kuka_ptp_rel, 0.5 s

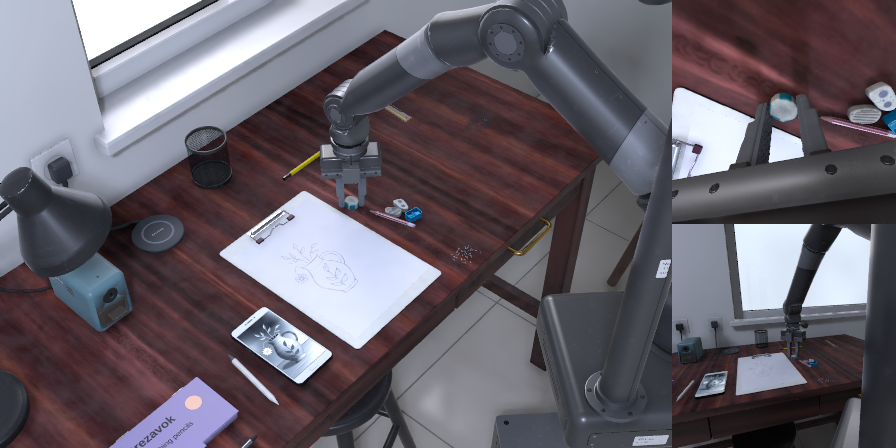R joints -52 49 1 87 0 44 52, 444 515 17, -1 0 -100, 0 -100 0, 27. Camera -859 551 1207, 72 0 -69, -4 -100 -4

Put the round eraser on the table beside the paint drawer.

PTP_REL {A1 0.00, A2 -2.51, A3 -0.01, A4 -0.10, A5 0.02, A6 2.64, A7 0.01}
GRIP(17.2)
